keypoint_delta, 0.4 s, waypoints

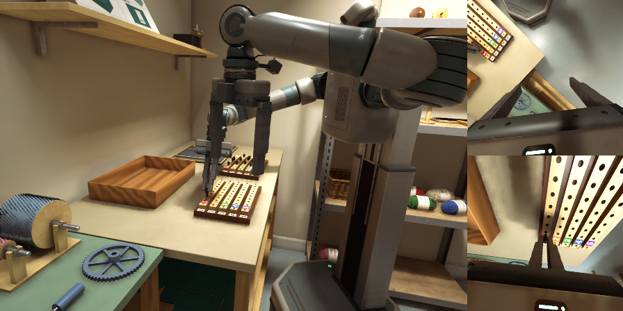R -73 368 914, -10 90 -42, 97 0 -23, 11. L 12 163 572, 0 100 1, 64 0 -77, 128. Base. Camera 1229, 1 26 97, 100 -5 0

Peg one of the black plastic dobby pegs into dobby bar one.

R500523500505500500496500502 L500500500 B500500500
